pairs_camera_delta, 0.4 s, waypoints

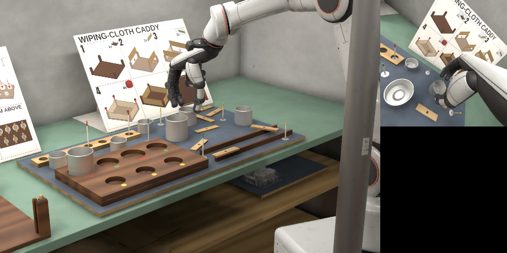R -9 -68 1779, 1 94 34, -66 -25 71, 61, tips 21 25 177, 34 108 179, 9 108 178, -14 57 94, -30 55 85. Base. Camera 1413, -1 -94 -34

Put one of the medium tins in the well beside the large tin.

position x=+0 y=+19 z=+7 rotation rx=+0.1 ry=+0.0 rz=+0.0 grip=-12 thumb thumb_x=+0 thumb_y=+6 thumb_z=+0 index index_x=+0 index_y=-8 index_z=+0 middle middle_x=+0 middle_y=-5 middle_z=+0 ring ring_x=+0 ring_y=+0 ring_z=+0 little little_x=+0 little_y=+0 little_z=+0 | base forward=+0 left=+0 turn_left=+0.0
